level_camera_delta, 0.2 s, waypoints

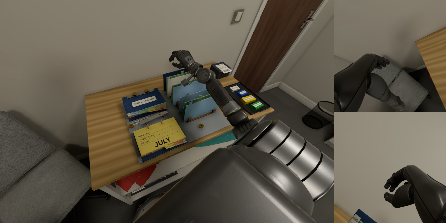R 32 394 683, -48 55 68, -38 -83 40, 7, tips 15 36 124, 24 58 126, 6 58 125, -10 40 66, -22 39 60. L -465 222 235, 0 100 0, 62 0 -79, 96, tips 15 12 123, 21 -106 124, 4 -106 125, -13 -107 122, -28 -104 102. Base. Head -38 50. Camera 663, 0 77 64, 100 0 0

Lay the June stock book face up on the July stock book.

R525514540483504488499t499500500i500500500m500500500r500500500l500500500 L500500500500500500500 B500500500
